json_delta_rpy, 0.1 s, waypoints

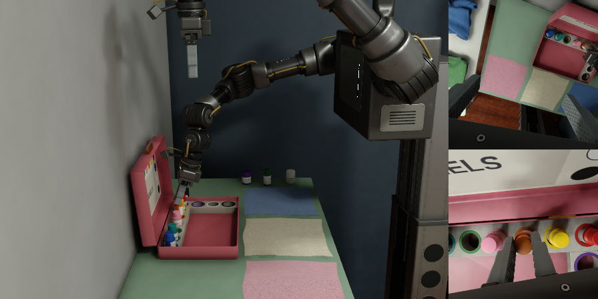R 657 -90 88, 34 2 -94, 5 -100 -1, 21. L 587 236 557, 0 0 -100, 0 -100 0, 110. Camera 575 1427 723, -5 -95 -30, -100 6 -2

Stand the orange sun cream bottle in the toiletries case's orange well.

{"right": {"position": {"x": 0.0, "y": 0.5, "z": -7.1}, "grip": 0.17}, "left": {"position": {"x": -0.1, "y": 0.1, "z": 0.0}}}
